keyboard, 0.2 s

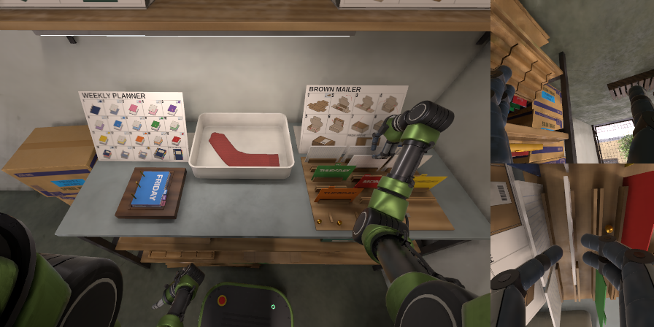R 506 583 501, 1 100 0, 2 0 -100, 21, tips 0 -19 145, 12 18 147, -12 19 147. L -352 1061 87, -48 87 14, -52 -16 -84, 126, tips 0 75 145, 12 -74 147, -12 -74 147. Base. Head 6 53. Camera 1522, 0 80 60, 100 0 0

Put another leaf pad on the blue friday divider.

R> x1
